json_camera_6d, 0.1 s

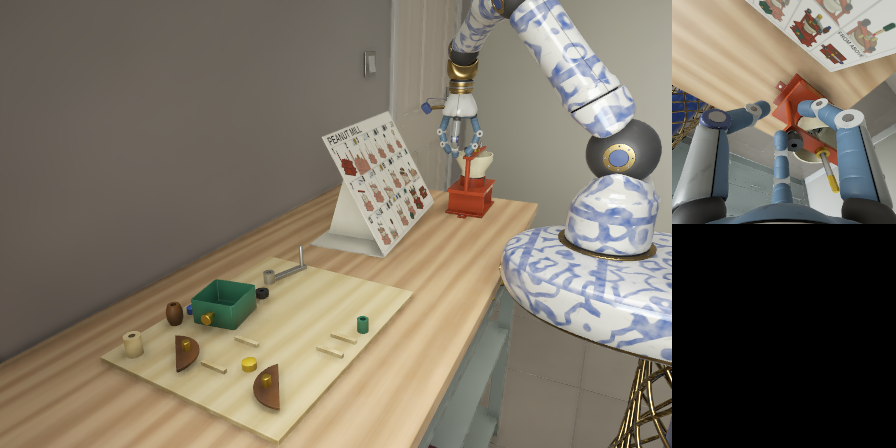R 320 -196 1308, 3 92 39, 36 -37 86, 39, tips 0 -27 146, 23 13 146, -27 11 146. Base. Camera 475, -2 -94 -35
{"arm": {"position": [0.320, -0.196, 1.308], "rotation": [-0.933, -0.113, 0.341, 0.358, -0.370, 0.857], "gripper": 0.039, "thumb": [0.000, -0.027, 0.146], "index": [0.023, 0.013, 0.146], "middle": [-0.027, 0.011, 0.146]}, "base": [0.000, 0.000, 0.000]}

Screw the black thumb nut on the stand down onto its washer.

{"arm": {"position": [0.314, -0.202, 1.327], "rotation": [-0.934, -0.116, 0.339, 0.357, -0.369, 0.858], "gripper": 0.037, "thumb": [0.000, -0.027, 0.146], "index": [0.023, 0.013, 0.146], "middle": [-0.024, 0.013, 0.146]}, "base": [0.000, 0.000, 0.000]}
